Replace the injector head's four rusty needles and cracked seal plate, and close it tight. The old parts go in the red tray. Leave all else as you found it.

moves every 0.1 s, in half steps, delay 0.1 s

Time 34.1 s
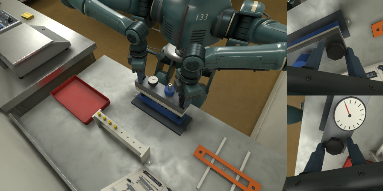C554 R492637375500600499476499403044e433567420 L532639343500600500512500401044e605569326

R500500500500618500500 L500500500498618499500
R502500501500618500500e515470505 L500500500498618499500
R500500500501618498500 L500502500500618500500
R498500499500618500500 L500500500500618500500e503516495
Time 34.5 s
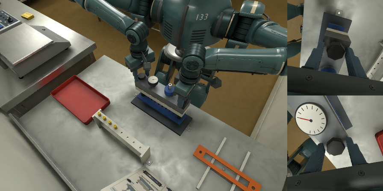C554 R492638375500600499410500457044e436562421 L532639343500600500431500428044e605573324

R500500500502618501500 L500500500500618500500
R501500503502618501500e522466504 L500500500498620499500e500512496
R500500500500618500500 L501500498498618499500
R500500500500618500500 L500500500500618500500
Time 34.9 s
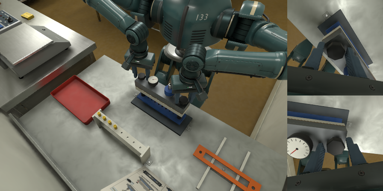C554 R492638375500600499410500543044e440556422 L532639343500600499400500508044e605577323

R500500500500618500500e529464505 L500500500500618500500e500514496
R500500500502618501500 L500500500500618500500
R501500503502618501500 L500500500498618499500
R500500500500610500460 L500500500498610499460e499510497
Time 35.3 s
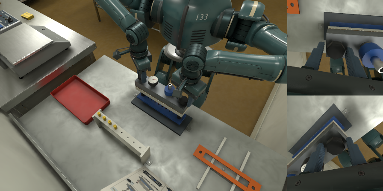C554 R492638375500600500476500597044e446548423 L532639343500600500443500582044e605580322

R500500500500568500460 L499500502500570500460
R500500500500524500460 L500500500500526500460
L500500500500504500490
R500500500500492500500 L500500500500492500490
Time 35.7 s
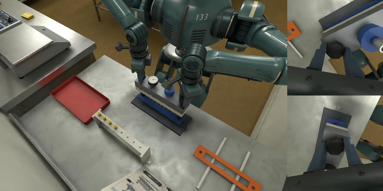C554 R492638375500600499518501598035e450544424 L532639343500600500482500598034e605582322

R500500500500450500500 L500500500500450500490
R500500500500406500500 L500500500500404500490
R500498500500386500500 L500500500502384501500e502480505
R501498498500382500500 L500500500502382501500
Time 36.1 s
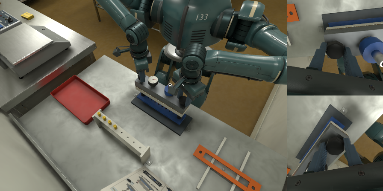C554 R492638375500600500471500596035e447547423 L532639343500600500439500579034e605581322

R501498498498380499500e473532496 L501500498502382501500
R501498498498380499500 L501500498502380501500
R501498498498380499500 L501500498502380501500
R501498498499380497500e479532498 L501500498501380503500e504484506
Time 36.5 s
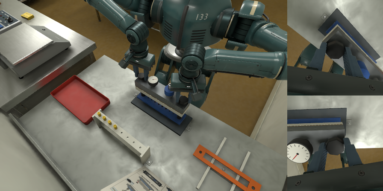C554 R492638376499600500407500538035e441554422 L532639343501600500400501503034e605577323

R501498498499382497500 L504500497499380502500
R501498498499382497500 L504500497499380502500
R501498498501382498500e483528498 L504500497500380500500e505480507
R501498498501380498500 L504500497500380500500
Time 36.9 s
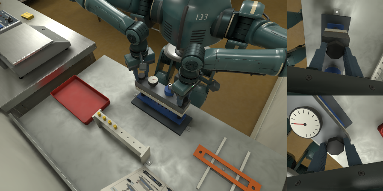C554 R492638376499600499412499452035e436561421 L532639343500600500435500424034e605574324

R501498498501380498500 L504500500500380500500
R501498498501382498500e487524498 L504500500500380500500e503478508
R502498496501382498500 L504500500500382500500
R502498496501382498500 L506500501501382498500
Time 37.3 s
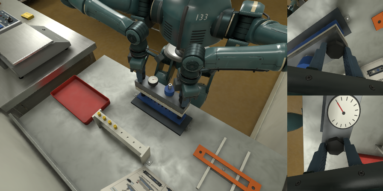C554 R492638376499600499482499402035e434567420 L531639343499600500519500402034e605570325

R502498496501382498500e493520496 L505500503503382499500e499476511
R501498498500380500500 L505500503503380499500
R501498498500380500500 L505500504503380499500
R502498496500382500500e495518496 L505500504504382500500e498474513
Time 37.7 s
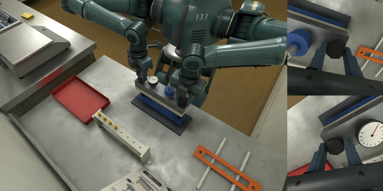C554 R492638376500600499566499425035e432572420 L532639342500600499588499453034e604565327

R502498496500382500500 L503500504504382502500
R502496496500380500500 L503500504502380501500
R502496496500380500500e498514495 L503500504502380501500
R502496496498390499500 L502500505502388501500
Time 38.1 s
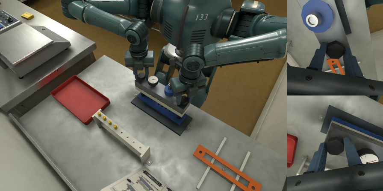C554 R492638376500600500600500503035e430577418 L532639342501600499592500539034e603559330

R502496496498430499500 L500500504502430501500
R502498496498474499500 L500500504502476501500
hold
hold
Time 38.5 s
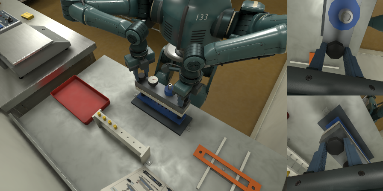C554 R492638376500600500590500544035e430579418 L532639342501600499568500573034e602556333

R502496496498504499510 L501500503502504501510
R502496496498516499509 L501500503502516501500
R501498498500556500500 L501500503499556502500
R499502502500596500500e505482504 L499500502499596502500e505520489
R499502502500614500500 L498500499500614500500
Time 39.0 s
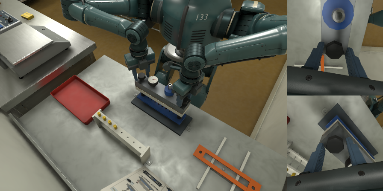C554 R492637375500600500596500526044e430578418 L532639343500600500581500559044e603557332

R502500501500618500500 L500500500498618499500
R502500501500618500500e505478503 L500500500498618499500
R500500500500618500500 L500500500500618500500
R500500500500618500500e506476505 L501500498500618500500e505522489
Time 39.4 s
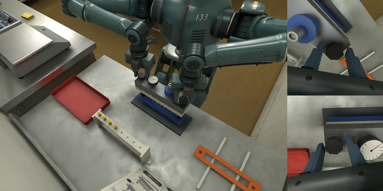C554 R492637375500600499583500444044e431574419 L532639343500600500597500477044e604563328

R500500500501618498500 L501502498500618500500
R500500500500618500500e508476506 L500500500499618502500
R500500500500618500500 L500500500499618502500
R500500500500618500500 L500500500500618500500e501516494
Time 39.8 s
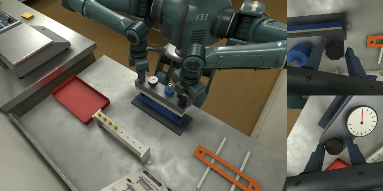C554 R492637375500600500509500400044e433569420 L532639343500600500544500410044e605568326

R499500502500618500500e511474505 L500500500498618499500
R500500500500618500500 L499500502498618499500
R502500501500618500500e513472504 L500500500500618500500
R500500500500618500500 L500500500500620500500
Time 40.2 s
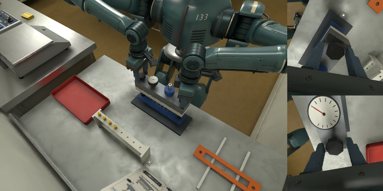C554 R492637375500600499429499430044e435564421 L532639343500600500459500409044e605572324

R500500500500618500500 L500500500500620500500e501516494
R500500500500618500500 L500500500500618500500
R500500500500618500500e522466506 L501500498500618500500
R500500500500618500500 L500500500498618499500
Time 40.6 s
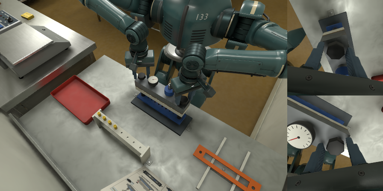C554 R492637375500600499401500511044e438558422 L532639343500600500403500475044e605576323

R499500502502618501500 L500500500497618501500e499510497
R501500503502618501500 L500500500500618500500
R500500500500618500500e532462507 L500500500500618500500
R500500500500618500500 L500500500500618500500
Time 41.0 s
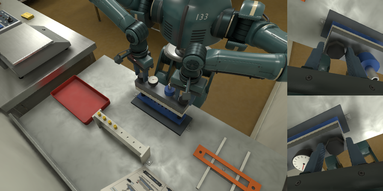C554 R492637375500600499445500584044e443550423 L532639343500600500419500559044e605579322

R500500500500610500460 L500500500498610499460e499510497
R500500500502570501460 L500500500498570499460
R500500500502526501461 L500500500500526500460
hold
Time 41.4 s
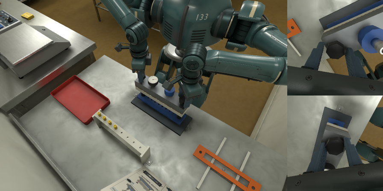C554 R492637375500600499516501599035e450544424 L532639343500600500479500598044e605582322

R500500500500498500500
L500500500500500500460
L500500500500500500464
hold
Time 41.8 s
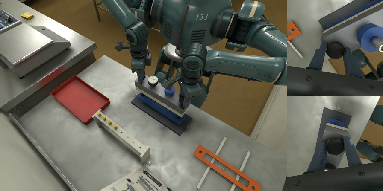C554 R492637375500600499517501598034e450543424 L532639343500600500481500598034e605582321

R500500500500492500500 L500500500500492500500
R500500500500450500500 L500500500500450500500
R500498500500406500500 L500500500500406500500e498486504
R500498500500386500500 L500500500500386500500
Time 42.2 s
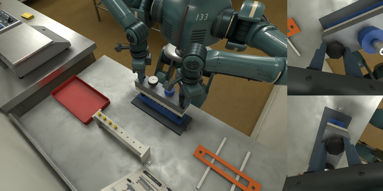C554 R492637375500600499502501600034e449545424 L532639343500600500466500594034e605582322

R501498498500382500500 L500500500500380500500
R501498498501382498500 L501500498502380501500e502482505
R501498498499380497500 L501500498502380501500
R501498498498380499500e479530498 L501500498502380501500
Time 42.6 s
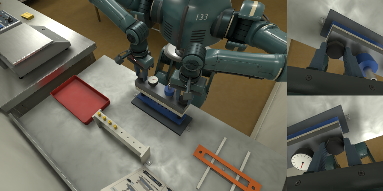C554 R492637376500600500425500566034e441553422 L532639343500600500406500535034e605578322

R501498498498382499500 L501500498502380501500
R501498498498382499500 L503500499500382500500
R501498498499382497500e484528497 L504500497500382500500e504480506
R501498498501380498500 L504500497500380500500
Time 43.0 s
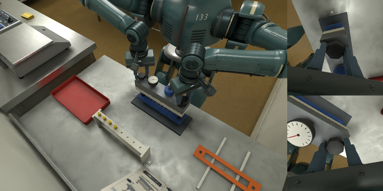C554 R492637376499600499401499483034e437560421 L532638343500600500414500449034e605575323

R501498498501380498500 L504500500500380500500
R502498496501382498500e487526498 L504500500500380500500e503478508
R502498496501382498500 L504500500500380500500
R502498496501382498500 L504500500502382501500
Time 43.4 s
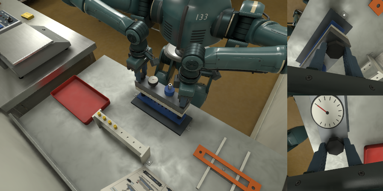C554 R492637376499600499451499413034e434566420 L531638343500600500486500401034e605571325

R502498496501380498500e490522497 L504500500502382501500e500476509
R502498496501380498500 L505500503503380499500
R502498496500380500500 L505500503503380499500
R501498498500380500500e495518497 L505500504503380499500e498476513
